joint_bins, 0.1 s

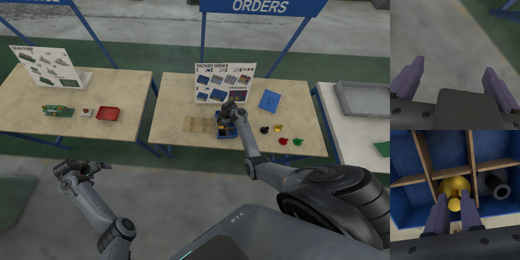R joints 7 6 23 77 -35 -85 -51, 445 -395 67, 0 0 -100, -88 47 0, 21. L joints 21 7 21 71 -14 -93 -8, 528 418 135, 0 0 -100, 0 -100 0, 94. Torso joints 638. Base. Camera 208 -28 925, 31 -18 -93, -51 -86 0

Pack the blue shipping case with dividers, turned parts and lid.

128 129 128 124 129 131 128 97 128 128 128 128 128 128 128 255 128 128 128 128
